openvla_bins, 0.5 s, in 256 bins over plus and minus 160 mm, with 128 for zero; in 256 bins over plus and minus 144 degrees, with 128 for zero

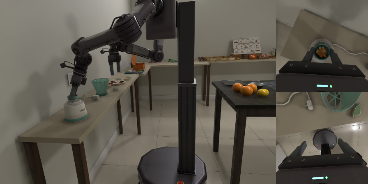R -158 -140 1263, 6 96 27, 25 -27 93, 110. L -352 20 965, -34 92 19, -15 -25 96, 54. Base. Camera 383, -6 -96 -26

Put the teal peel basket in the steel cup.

128 128 128 128 128 128 255 128 131 130 128 128 128 183 128 128 128
